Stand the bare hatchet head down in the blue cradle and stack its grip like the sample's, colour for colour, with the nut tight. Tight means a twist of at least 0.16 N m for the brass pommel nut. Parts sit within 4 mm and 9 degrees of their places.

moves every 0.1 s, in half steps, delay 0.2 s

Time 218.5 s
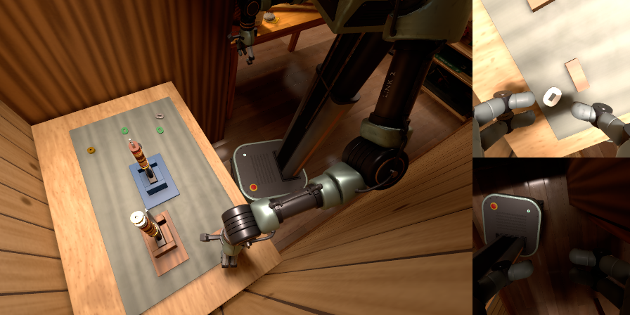C560 R524669476507600501462502592037t500472629i512527630m488526631e593597504 L505681277493600498505503600037t500530632i512475630m488476630e580601309

L508526503501540494500
L506530503500524496500
L504520502500512498500
hold
L500500500
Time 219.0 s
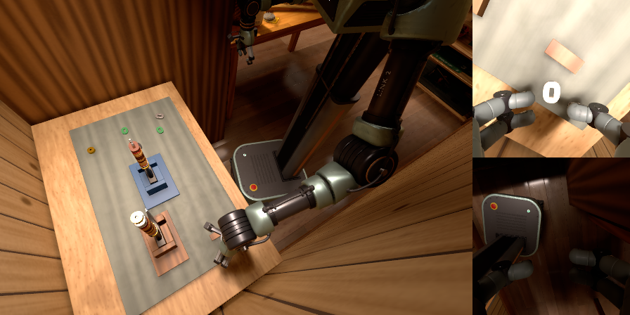C560 R524669476507600501462502592037t500472629i512527630m488526631e593597504 L508686278500600500548500588033t500525630i512475630m488476631e576602311

hold
hold
L502510502500498500500
L502524502
L500530502500498500500
L500528500498498500500
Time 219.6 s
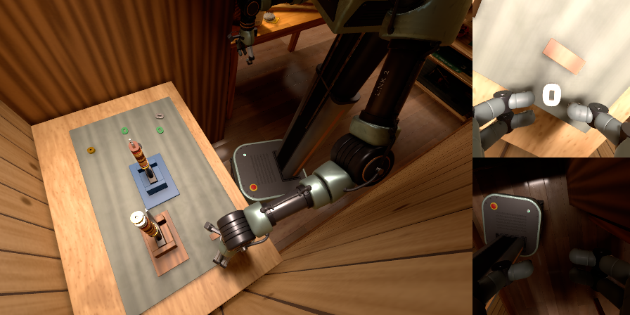C560 R524669476507600501462502592037t500472629i512527630m488526631e593597504 L508688278500600500549500587033t500525630i512475630m488476631e574603311

L500520500
L502514502
hold
hold
hold
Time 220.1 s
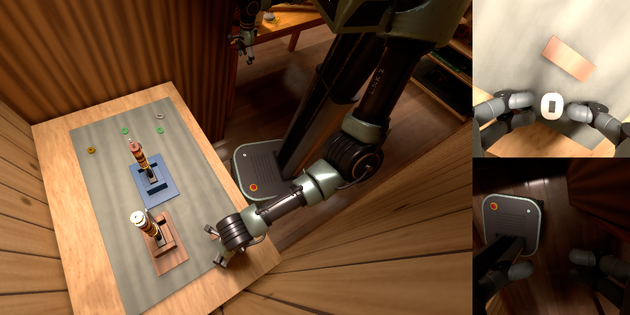C560 R524669476507600501462502592037t500472629i512527630m488526631e593597504 L507695278500600500548500588033t500525630i512475630m488476631e571604314

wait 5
Lt500493500i500508500m500508500
Lt500501500i500501500m500501500
Lt500499499i500502499m500502499
Lt500497498i500503499m500503499
Lt500494498i500504499m500504499
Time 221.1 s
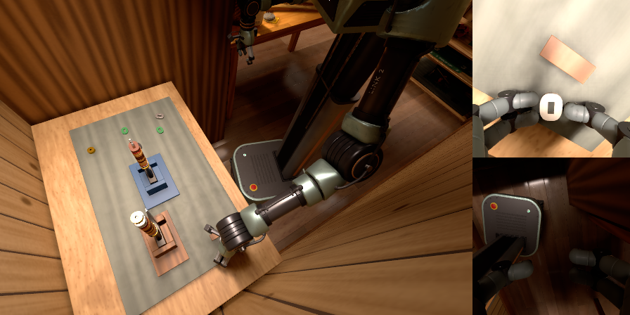C560 R524669476507600501462502592037t500472629i512527630m488526631e593597504 L507695278500600499548500588027t500523629i512479630m488479631e571604314

L500498502m500504499
Lt500497502i500504501m500504501
Lm500504501
Lt500503502i500499501m500499501
Lt500500499i500500499m500501499
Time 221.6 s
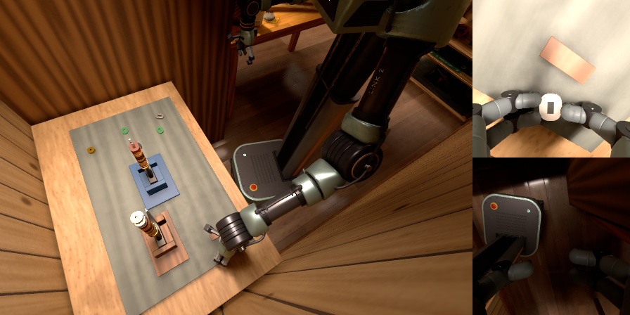C560 R524669476507600501462502592037t500472629i512527630m488526631e593597504 L507695278500600499548500588019t500518629i512482630m488482630e570604314

Lt500499498i500501498
Li500501499
Lt500497499i500503499m500503499
L502496500i500502500
L502494500t500498500
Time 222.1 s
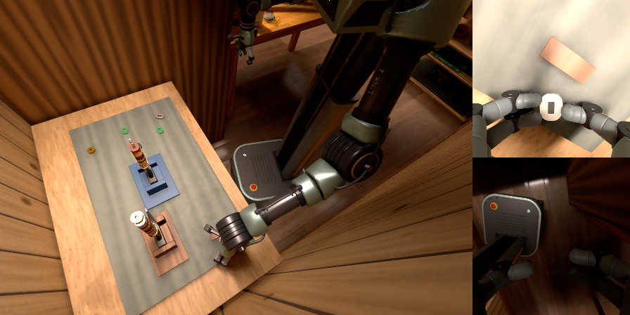C560 R524669476507600501462502592037t500472629i512527630m488526631e593597504 L507695278500600499548500588019t500519628i512483630m488483630e570604314

L502494500t500497499i500503499m500503499
L500482502t500496499m500504499
L496462502i500504499
L483438510500504500500t500495498
L465420524500510500500m500505498
